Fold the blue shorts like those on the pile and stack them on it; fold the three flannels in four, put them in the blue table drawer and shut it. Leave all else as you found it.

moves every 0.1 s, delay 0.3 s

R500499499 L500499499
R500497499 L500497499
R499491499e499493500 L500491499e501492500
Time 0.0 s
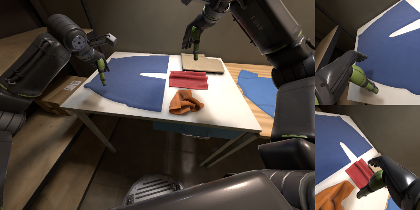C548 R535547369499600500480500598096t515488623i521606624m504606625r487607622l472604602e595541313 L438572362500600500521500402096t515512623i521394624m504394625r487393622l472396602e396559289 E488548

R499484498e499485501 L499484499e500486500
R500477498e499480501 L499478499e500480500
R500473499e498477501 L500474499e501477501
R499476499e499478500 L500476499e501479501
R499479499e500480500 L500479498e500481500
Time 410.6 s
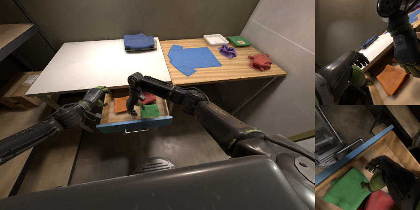C555 R471643340536593505416535459044t515517624i521576626m504577626r487576622l473579610e539588315 L429619346511585551482553417050t515486624i521421625m504421626r487420622l472418609e370577244 E492555

R508485502501506505500
R509486503501506505500
R510488504501506505500
R511490504501506504500
R512491503501505504500
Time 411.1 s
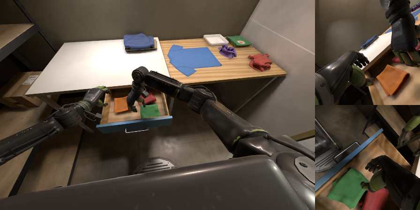C555 R473636342529596503410528468044t515517624i521576626m504577626r487576622l473579610e546588316 L429619346511585551482553417050t515486624i521421625m504421626r487420622l472418609e370577244 E492555

R511493503501503503500
R508495503501503502500
R504497501
hold
R501499499
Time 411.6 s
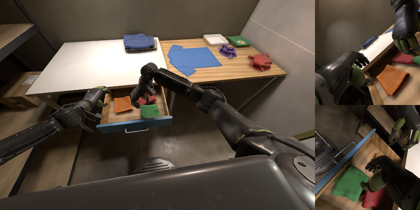C555 R479631344522598503405522477044t515517624i521576626m504577626r487576622l473579610e555589316 L429619346511585551482553417050t515486624i521421625m504421626r487420622l472418609e370577244 E492555

hold
R502499499500500501500i500501500r500501500
R505497500500501501500 L502498496501500500500
R508494501500503502500t500499500i500501500m500501500r500501500l500501500 L503498492502500499500t500499500m500501499
R510492502500504502500r500501500 L503499489502499499500
R512492503500505502500t500498500i500502500m500502500r500502500l500502500 L503499488t500499500m500501500r500501500l500501500
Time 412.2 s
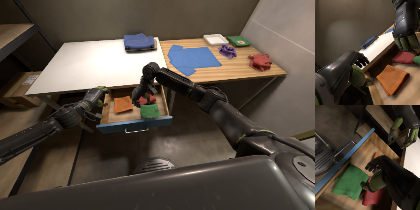C555 R480630344521598503404521479044t515517624i521576626m504577626r487577622l473579610e557590316 L429619346511585551482553417050t515486624i521421625m504421626r487420622l472418609e370577244 E492555

R513491503500506503500 L504499486502499499500i500501500
R514490504500507504500t500498500i500502500m500502500r500502500l500502500 L504500485502499499500t500499500i500500501e498497491
R515488505500507504500t500498500 L504500484502499499500t500494500i500502500m500501500e498496491
R517488505500508504500t500497500i500502500m500502500r500502500l500502500 L505500483503499498500t500499500i500501500r500501500l500501500e499498490
R518488505501508504500 L505501482503498498500i500501500
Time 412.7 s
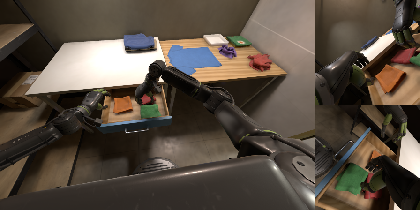C555 R485626346516599501402516488048t515516624i521578626m504579626r487579622l473581610e565590315 L430619339512583555484556419049t515485624i521421625m504422625r487421622l472419609e369576239 E492555

R519488504500509504500t500497500i500503500m500502500r500503500l500503500 L505502481502498499500t500501500i500501500r500501500l500501500
R520487504500510504500 L506502480503499499500
R521488505500510505500t500497500i500503500m500503500r500503500l500503500 L506502479503499498500r500501500l500501500
R521489505501510505500e524497492 L506502479503498498500t500495500i500503500m500502500
R521491504501511505500t501497500i500503500m500503500r500502500l500502500 L507503479503498498500t501500500i501500500m500501500r500502500l500502500
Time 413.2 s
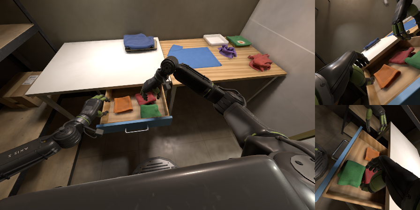C555 R493621349509600500400509502053t515512624i521581626m504581626r487582622l473584610e574590312 L432620331513580558488559420046t515483624i521422625m504423625r487422622l472420609e368576234 E492555

R521492504501511505500 L507504478503498498500t500496500i500502500m500502500l500501500
R522492504501511504500t500498500i500502500m500502500r500502500l500501500 L507504478504498498500t499500500i500501500m500501500r500502500l500502500
R522493503502512503500l500501500 L507505477504498498500t500495500i500503500
R521493503502512503500t500498500i500502500m500502500r500503500l500502499 L508507477504498497500t501500500i500501500r500501500
R521493502502512503500 L508509476505497497500t500501500m500501500r500501500l500501500
